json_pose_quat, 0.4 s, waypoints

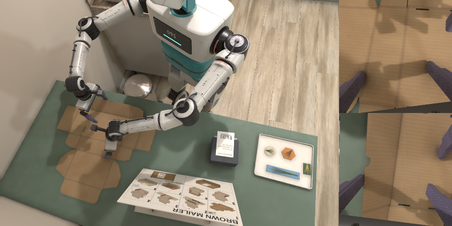R 555 -190 57, 1 -1 -100, 90 44 0, 128. L 654 -35 19, 33 -36 -87, -75 -66 0, 127. Base. Camera 566 469 1023, -22 -34 -91, -67 74 -11
{"right": {"position": [0.555, -0.190, 0.057], "rotation": [0.004, 0.530, 0.848, -0.001], "gripper": 0.128}, "left": {"position": [0.654, -0.035, 0.019], "rotation": [0.103, 0.882, -0.397, 0.231], "gripper": 0.127}, "base": [0.000, 0.000, 0.000]}

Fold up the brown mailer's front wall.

{"right": {"position": [0.600, -0.166, 0.084], "rotation": [0.028, 0.533, 0.844, 0.049]}, "left": {"position": [0.650, -0.037, 0.003], "rotation": [0.100, 0.882, -0.405, 0.220], "gripper": 0.128}}
